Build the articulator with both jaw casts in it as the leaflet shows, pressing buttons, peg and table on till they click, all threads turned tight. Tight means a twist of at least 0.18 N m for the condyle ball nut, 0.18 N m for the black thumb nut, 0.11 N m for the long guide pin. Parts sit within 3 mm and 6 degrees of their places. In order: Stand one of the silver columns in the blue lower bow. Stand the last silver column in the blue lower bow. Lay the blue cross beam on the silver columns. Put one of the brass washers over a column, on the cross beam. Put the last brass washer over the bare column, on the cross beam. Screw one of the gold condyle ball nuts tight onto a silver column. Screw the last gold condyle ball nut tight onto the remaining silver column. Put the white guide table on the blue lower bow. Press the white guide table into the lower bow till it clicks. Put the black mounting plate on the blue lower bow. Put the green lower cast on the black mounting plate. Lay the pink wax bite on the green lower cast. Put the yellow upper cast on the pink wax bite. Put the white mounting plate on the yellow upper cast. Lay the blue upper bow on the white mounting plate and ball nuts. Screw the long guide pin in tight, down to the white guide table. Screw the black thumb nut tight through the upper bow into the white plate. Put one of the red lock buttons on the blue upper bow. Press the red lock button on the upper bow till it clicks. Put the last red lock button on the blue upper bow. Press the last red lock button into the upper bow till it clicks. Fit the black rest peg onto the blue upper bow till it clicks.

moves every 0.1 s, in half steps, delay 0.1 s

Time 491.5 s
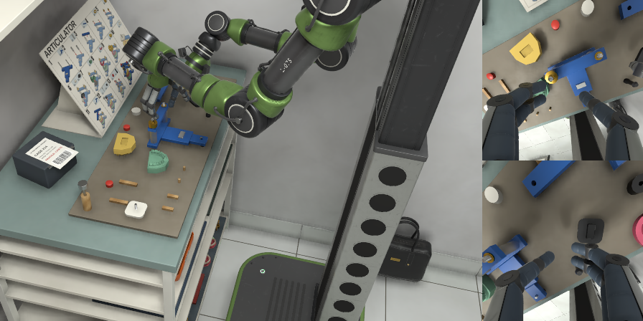C544 R483759595489599502572507569027t500478644i512522646m488521646e579694568 L467742553495600501563503578050t500534645i512467646m488467647e526687483

R459498666494576489500 L631572510514436518500
R459504664496572491500 L612576507513446516500
R459508656498562492500 L587572506511458512500
R463510638500552492500 L562558503508472509500
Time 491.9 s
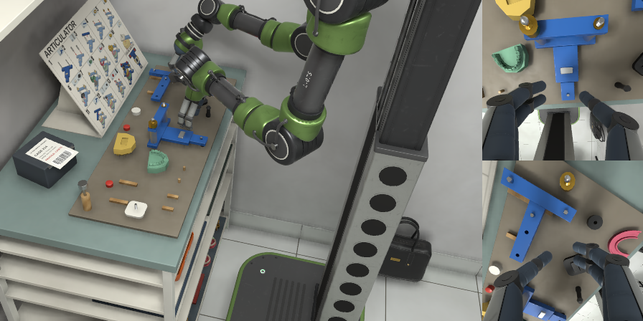C544 R476759622496600500594504533031t500475645i512524647m488523647e565693578 L487753555484599503533503595050t500534645i512467646m488467647e546693470

R470510612501538494500 L539542502507484505500
R480510582501526496500 L522522499
R489506553502516498500
hold
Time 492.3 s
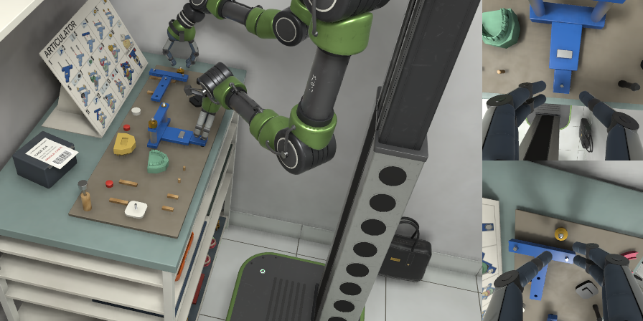C544 R471761642500600499600500510031t500475645i512524647m488523647e554689589 L495760556480598504520500598050t500534645i512467646m488467647e551694465

R498500511 L504500497
hold
hold
R500498498
